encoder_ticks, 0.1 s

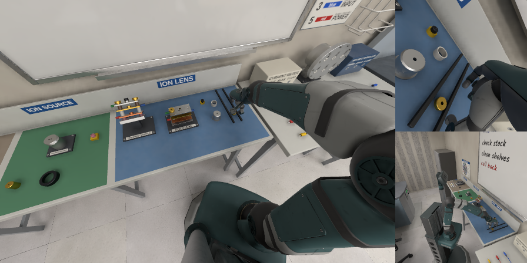R joints -24 2 124 13 -20, 499 198 49, 16 -15 -97, 77 64 3, 38, tips 15 10 115, 15 84 115, 6 44 74. Torso joints 460. Base. Head 23 58. Camera 4 200 547, 49 20 -85, 38 -92 0
1775,2072,3460,2201,1818,38,15,10,115,15,84,115,6,44,74,460,0,0,2048,2305,2708

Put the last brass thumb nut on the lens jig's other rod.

1771,2080,3463,2188,1823,38,15,10,115,16,84,116,6,44,73,460,0,0,2048,2305,2708
